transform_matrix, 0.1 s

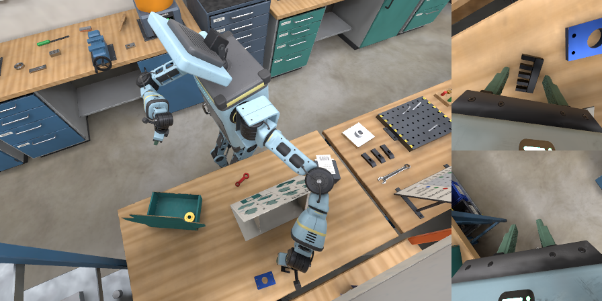R 405 -94 129, 39 -24 -89, -50 -87 2, 40. L 116 759 17, 0 0 -100, 76 -65 0, 70. Base. Camera 346 689 1151, -21 -45 -87, -88 48 -4
right matrix: 0.773 -0.500 0.391 0.405 -0.436 -0.866 -0.245 -0.094 0.461 0.019 -0.887 0.129; gripper: 0.040
left matrix: 0.648 0.761 0.000 0.116 0.761 -0.648 0.000 0.759 0.000 0.000 -1.000 0.017; gripper: 0.070
base: 0.000 0.000 0.000

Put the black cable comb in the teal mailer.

left matrix: 0.649 0.761 0.001 0.116 0.761 -0.649 0.001 0.759 0.001 0.000 -1.000 0.014
